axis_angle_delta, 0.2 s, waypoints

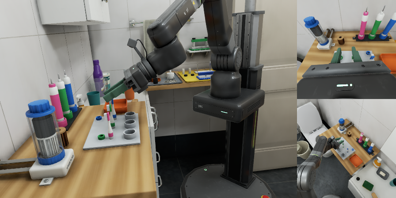R 721 -24 126, 73 -50 -47, -57 -82 0, 34. Camera 1050 515 313, -64 -70 -32, -72 69 -7

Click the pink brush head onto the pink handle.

position: 0.2 5.3 -6.5; rotation: 0.56 0.83 0.01 0.3
